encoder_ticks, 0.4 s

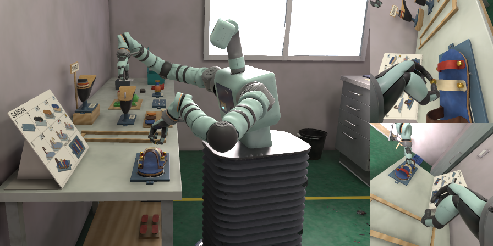R joints 77 74 -26 89 149 -112 15, 525 -275 278, -9 4 -99, 46 89 0, 12, tips 15 22 90, 15 57 92, 5 37 62. L joints 67 63 -50 137 75 -87 47, 456 111 89, 30 18 -94, -52 85 -1, 3, tips 15 -28 90, 15 -49 91, 6 -37 57. Torso joints 165. Base. Camera 685 1435 548, -24 -93 -27, -97 25 1
2926,2895,1754,3056,3740,768,2216,12,15,22,90,15,57,92,5,37,62,2807,2761,1480,3605,2902,1063,2582,3,15,-28,90,15,-49,91,6,-37,57,165,0,0,2048

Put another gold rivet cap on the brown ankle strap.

2927,2893,1752,3053,3739,767,2215,12,15,22,90,15,57,91,5,37,62,2654,2991,1592,3600,3069,1379,2089,0,15,-29,89,15,-47,90,5,-37,58,165,0,0,2048
